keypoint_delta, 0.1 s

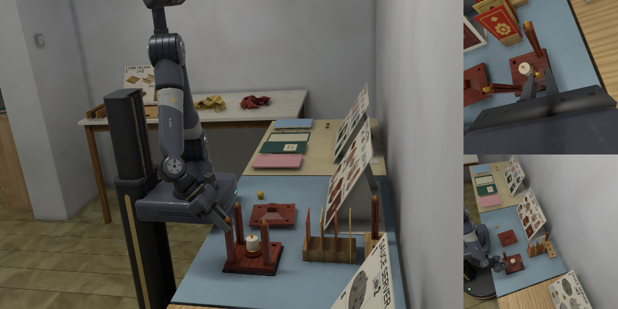R -75 635 1185, 62 77 -17, -26 0 -97, 19. Base. Camera 777, -3 34 94, 100 10 0

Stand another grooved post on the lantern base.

R500505500495500481505500518 B500500500
